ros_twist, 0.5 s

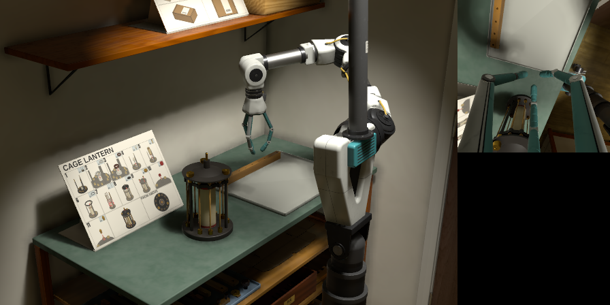R 483 -181 217, 0 -7 -100, -96 29 -2, 31, tips 0 -22 200, 19 11 200, -18 11 200. Base. Camera -777 1592 1108, 57 -73 -38, -79 -61 0

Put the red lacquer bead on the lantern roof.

twist: {linear: {x: -0.072, y: -0.257, z: -0.067}, angular: {x: -0.09, y: 0.10, z: 0.83}}
gripper: {position: 0.031}
thumb: {thumb_x: 0.000, thumb_y: 0.000, thumb_z: 0.000}
index: {index_x: 0.000, index_y: 0.000, index_z: 0.000}
middle: {middle_x: 0.000, middle_y: 0.000, middle_z: 0.000}
cmd_vel: {linear: {x: 0.000, y: 0.000}, angular: {z: 0.000}}
